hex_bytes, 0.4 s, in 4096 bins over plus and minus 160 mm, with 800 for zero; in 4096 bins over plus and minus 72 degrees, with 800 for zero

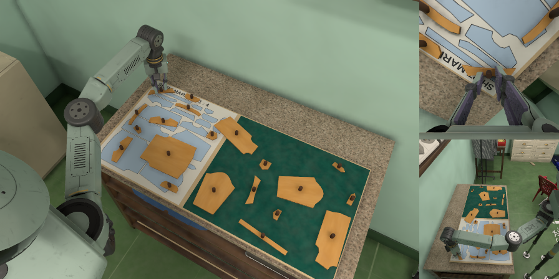R -217 1003 920, 0 100 0, -99 0 -14, 24. Base. Camera 1042, -1 84 55, 100 2 0

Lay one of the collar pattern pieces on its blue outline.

800800800800800800FFF800800800
